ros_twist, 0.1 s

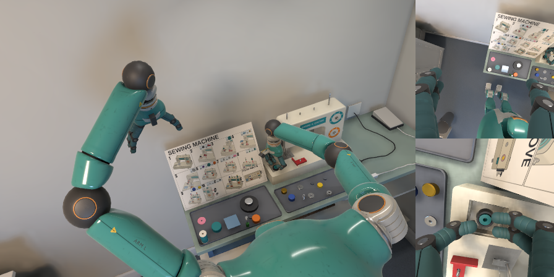R 602 -239 67, -2 -1 -100, 97 26 -2, 20, tips 0 -19 130, 12 17 131, -12 18 131. L 423 230 602, 27 6 -96, 14 -99 -2, 126, tips 0 75 145, 12 -74 147, -12 -74 147. Base. Camera -270 200 1136, 75 -13 -65, -31 -94 -17

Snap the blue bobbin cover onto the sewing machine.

right_twist: {linear: {x: -0.114, y: 0.121, z: 0.098}, angular: {x: 0.00, y: 0.00, z: 0.00}}
right_gripper: {position: 0.056}
right_thumb: {thumb_x: 0.000, thumb_y: -0.053, thumb_z: 0.047}
right_index: {index_x: 0.000, index_y: 0.062, index_z: 0.070}
right_middle: {middle_x: 0.000, middle_y: 0.066, middle_z: 0.070}
left_twist: {linear: {x: 0.000, y: 0.000, z: 0.000}, angular: {x: 0.00, y: 0.00, z: 0.00}}
left_gripper: {position: 0.126}
left_thumb: {thumb_x: 0.000, thumb_y: 0.000, thumb_z: 0.000}
left_index: {index_x: 0.000, index_y: 0.000, index_z: 0.000}
left_middle: {middle_x: 0.000, middle_y: 0.000, middle_z: 0.000}
cmd_vel: {linear: {x: 0.000, y: 0.000}, angular: {z: 0.00}}
